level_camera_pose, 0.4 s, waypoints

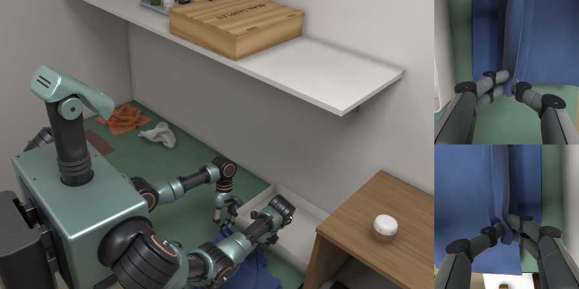R 175 1130 963, -25 96 11, 75 12 65, 0, tips 0 -9 144, 12 8 147, -12 8 146. L 77 1131 1078, 7 96 -26, -75 -12 -65, 0, tips 0 9 144, 12 -4 147, -12 -7 146. Base. Camera 1243, 2 58 81, 100 -4 0
R544783491475596511575512565000t500500500i500500500m500500500 L519783519507596474425488435000t500500500i500500500m500500500 B500500500

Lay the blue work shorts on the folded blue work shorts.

R544791491475596511575512565000t500527484i500475486m500478488 L519791520507596474425488435000t500471482i500523486m500522488
